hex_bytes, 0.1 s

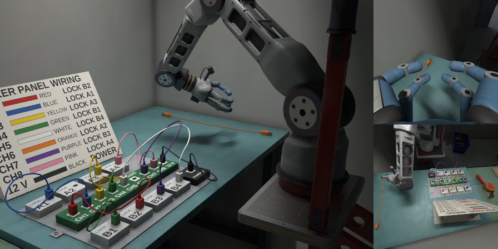R 160 397 1466, 90 43 9, 2 16 -99, 46, tips 18 -30 130, 18 31 129, -18 19 147, -18 -19 147. Base. Camera 533, 0 31 95, 100 -1 0

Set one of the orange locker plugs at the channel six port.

7E274E8FA6A7811840A31800800800800800800800800800800800800800800800
